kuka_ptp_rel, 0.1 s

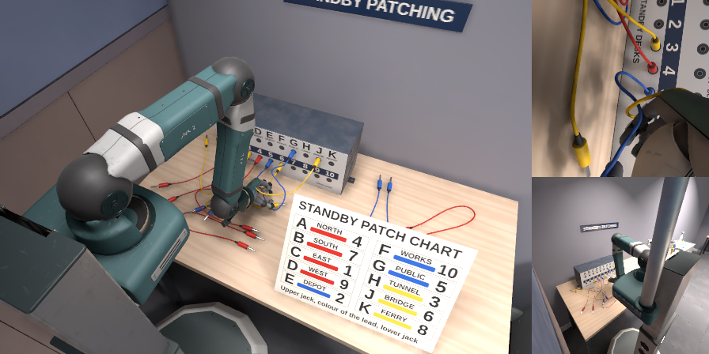R joints 14 80 120 -80 -60, 478 -127 44, 39 -63 -67, 87 49 4, 11, tips 18 28 106, 17 66 108, 6 44 74. Torso joints 792. Base. Camera -150 -433 963, 58 30 -76, 42 -91 -5

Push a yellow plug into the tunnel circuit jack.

PTP_REL {A1 -0.24, A2 -0.50, A3 0.85, A4 -0.33, A5 0.00}
GRIP(11.4)
